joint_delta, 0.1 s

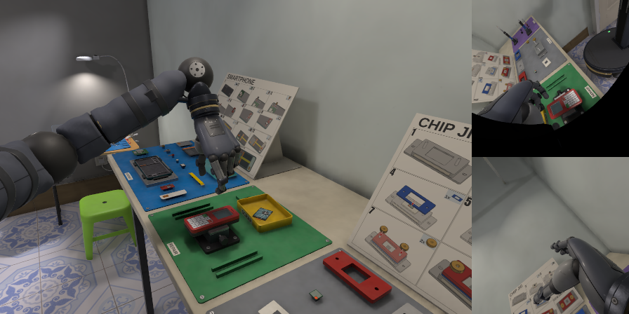R joints 39 45 -41 133 -19 -42 142, 531 -84 284, 53 85 9, 76 -51 41, 96, tips 15 -12 123, 21 106 124, 4 106 125, -13 107 122, -28 104 102. L joints 45 75 -18 75 101 -109 -76, 432 541 117, -2 15 -99, -25 96 15, 38, tips 15 -11 114, 15 -83 115, 6 -43 74, -10 -41 66, -21 -39 60. Torso joints 555. Camera 314 -10 406, 28 88 -38, 95 -30 1

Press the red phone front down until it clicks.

R503500500500503499499500 L584496414505419476491501t500500500i500500500m500500500l500501499 T499
